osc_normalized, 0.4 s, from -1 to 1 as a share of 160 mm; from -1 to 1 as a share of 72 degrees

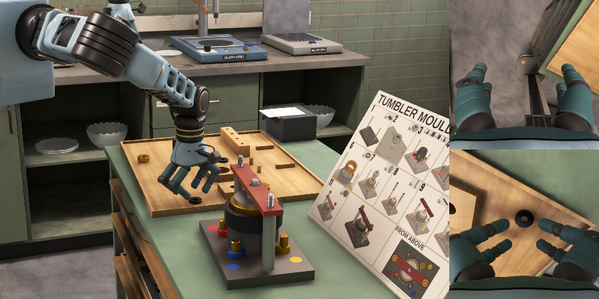R 262 -423 16, 0 0 -100, -100 -1 0, 37, tips 19 -27 111, 19 26 111, -19 26 111, -19 -27 111. L 453 114 247, 0 0 -100, 0 -100 0, 112, tips 19 66 131, 19 -66 131, -19 -66 131, -19 66 131. Base. Camera -579 -1435 576, 64 69 -32, 73 -68 1

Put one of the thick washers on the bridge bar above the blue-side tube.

[0.000, 0.006, -0.060, 0.000, 0.000, 0.000, 0.34, 0.000, 0.000, 0.000, 0.000, 0.000, 0.000, 0.000, 0.000, 0.000, 0.000, 0.000, 0.000, 0.000, 0.000, 0.000, 0.000, 0.000, 0.000, -1.00, 0.000, 0.000, 0.000, 0.000, 0.000, 0.000, 0.000, 0.000, 0.000, 0.000, 0.000, 0.000, 0.000, 0.000, 0.000]
